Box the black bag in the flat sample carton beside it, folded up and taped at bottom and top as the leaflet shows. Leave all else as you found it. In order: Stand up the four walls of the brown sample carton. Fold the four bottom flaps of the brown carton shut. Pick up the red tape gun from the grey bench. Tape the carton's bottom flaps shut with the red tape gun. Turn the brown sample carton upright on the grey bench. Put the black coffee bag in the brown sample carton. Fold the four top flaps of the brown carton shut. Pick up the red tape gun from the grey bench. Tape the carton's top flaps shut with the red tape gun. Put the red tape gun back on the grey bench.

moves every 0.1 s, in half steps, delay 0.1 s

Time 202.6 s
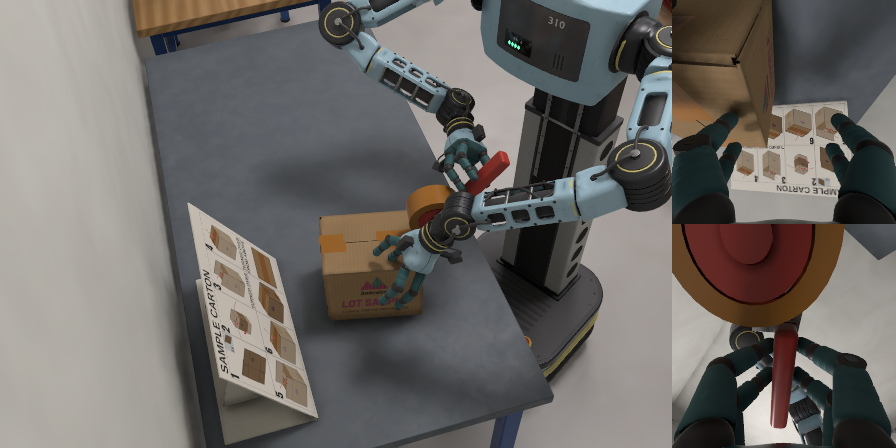C550 R546774496506501400578563505015t518486630i519517630m481514630r481483630e484744590 L502802463441581500507505400099t519559631i519444632m481442631r481558631e605729457

R512408504500500487500i503460473m503467480r503539474 L499462496t500530484i500454466m500467482r500533482e499472498
R497390503500500489500i503461473m503467480r503539474 L498442484t500522486i500470474
R477396502499500490500i503461473m503467479r503539474 L504454482i500492492
R460412500500500487500i503460472m503467479r503539474 Li500503503
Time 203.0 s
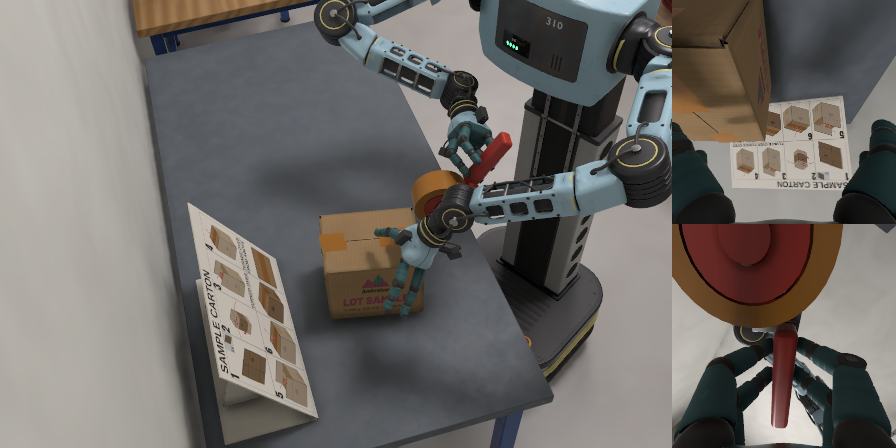C550 R546760496506501400583556505015t518485630i519517630m481514630r481483630e482740590 L501797462442581497506501400111t519592615i519400607m481409615r481590616e605726457

R446428498500500487500i503460473m503467480r503539475 Li500504504
R440438498500500487500i503461473m503467479r503539474 Li500501501
R453454500499500490500i503461473m503467480r503539474 L501498502
Ri503460472m503467479r503539474e494478530
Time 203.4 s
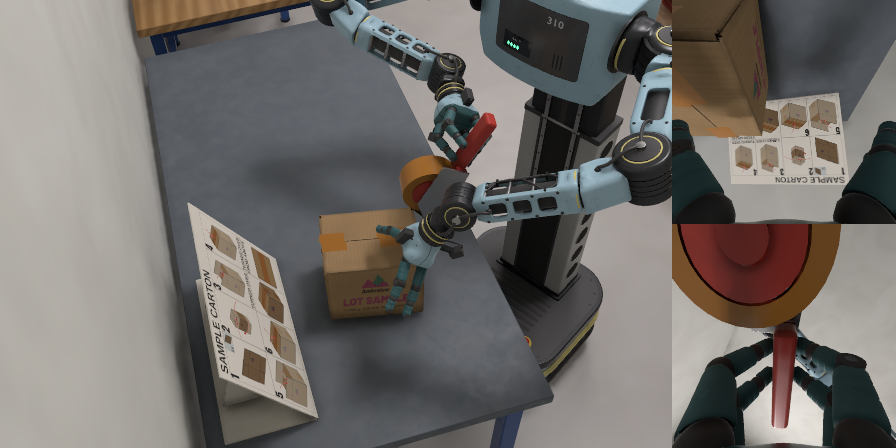C550 R537748495506501400587549506015t518485630i519517630m481514630r481483630e479730600 L502795461442581497506500400111t519594613i519405613m481406613r481591615e606725456

Ri503460472m503467480r503539475
Ri503460472m504467479r503539474
Ri503461473m504467480r503539474
Ri503461473m504467480r503539474
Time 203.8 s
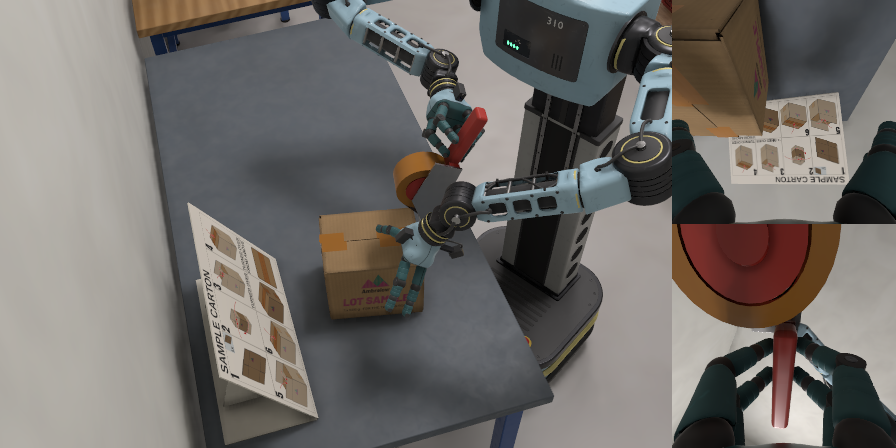C550 R536747495506500400588547506015t518485630i519517630m481514630r481483630e479729602 L502795461442581497506500400111t519594613i519405613m481406613r481591615e606725456

R501498502i503460473m504467480r503539474
Ri503460472m504467480r503539474
Ri503460473m504467480r503539474
R499494503500500500500i503461473m504467480r503539474
R465472504500500494500i503461473m504467480r503539474
R424442508500498487500i503461473m504467480r503539474
